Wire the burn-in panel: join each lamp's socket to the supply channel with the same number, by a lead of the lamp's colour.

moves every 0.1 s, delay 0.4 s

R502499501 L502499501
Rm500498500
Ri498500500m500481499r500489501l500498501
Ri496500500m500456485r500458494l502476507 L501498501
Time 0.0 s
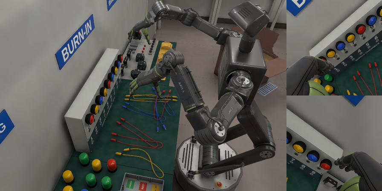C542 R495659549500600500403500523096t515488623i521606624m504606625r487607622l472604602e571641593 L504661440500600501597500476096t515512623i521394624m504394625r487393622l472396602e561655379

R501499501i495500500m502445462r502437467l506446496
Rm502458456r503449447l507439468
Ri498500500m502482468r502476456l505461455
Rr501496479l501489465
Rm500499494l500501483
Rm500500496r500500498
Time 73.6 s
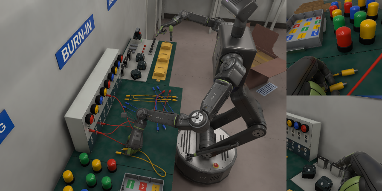C542 R540696633476583449405469494072t515488623i516605624m506544575r490540566l479539560e646685661 L477756429456590498496500600003t518466606i519441608m506456574r490460566l479461560e566694425

Lt500492496i501508496m500500497
Lt500493497m500500497r500500497l501499497
Lt500493497m500500497r500500497l501499497
Lm500500497
Lm500500497r500500497l500500498
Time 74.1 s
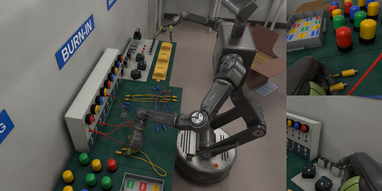C542 R540696633476583449405469494072t515488623i516605624m506544575r490540566l479539560e646685661 L477756429456590498496500600001t518465605i519443607m507456572r490460564l479461557e565694425

Lt500493497m500500497l500500498
Lm500500497r500499497l500500498
hold
Lm500500497r500499498l500499498
L500500500t500491496i502509496m500499498r500499499l500499499
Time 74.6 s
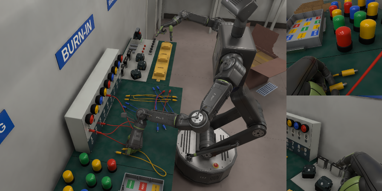C542 R540696633476583449405469494072t515488623i516605624m506544575r490540566l479539560e646685661 L477756429456590498496500600000t518465606i519443607m507456567r490460560l479460554e565694425

L500495500t501486492i503514492r500499499
L500487500t501484491i503516491r500499499l500499500
L500478499t501485492i503514492m500500499r499499499
L500471500500500501500t501490495i502510495l500499499
L501467503500500502500t500492496i501508496r500499499
L501466507500501502500r500499499e500486493
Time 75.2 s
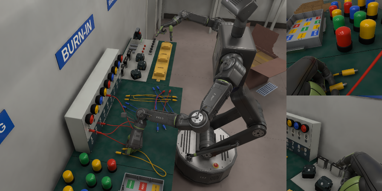C542 R539696633476583449405469494072t515488623i516605624m506544575r490540566l479539560e646685661 L477754429456590498496500600000t518465606i519444608m507455563r490458557l478459551e566694425

L501470512500502503500
L501475516500503503500i502508496
L502481522500503503500
L502485526500503504500
L502491533500503504500
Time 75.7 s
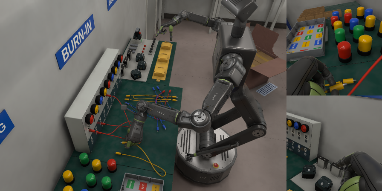C542 R540696633476583449405469494072t515488623i516605624m506544575r490540566l479539560e646685661 L477739431453588499497500600000t518465606i518444608m507455562r490457556l478458551e566688421

L502495537500503504500
L502498544500504505500
L502499549500504506500e487511518
L503500552500504506500e486511521
L503499551501505506500
